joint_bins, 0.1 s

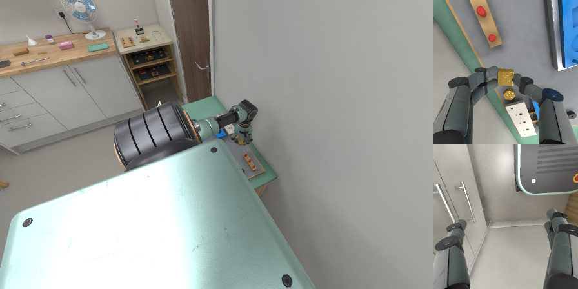R joints -6 2 32 0 -24 -88, 185 -266 627, 3 -4 -100, 2 100 -4, 126, tips 0 -75 146, 12 74 147, -12 74 147. L joints 8 38 72 37 -84 -35, 441 511 941, 0 0 -100, -91 41 0, 21, tips 0 19 145, 12 -19 146, -12 -19 146. Torso joints 930. Base. Head 65 54. Camera 85 67 1682, 25 53 -81, 90 -43 0

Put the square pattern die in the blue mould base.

128 128 128 128 128 128 255 128 128 128 128 128 128 128 128 128 108 138 148 139 133 157 12 128 128 128 128 128 128 128 128 128 128 128 128 128 128 128
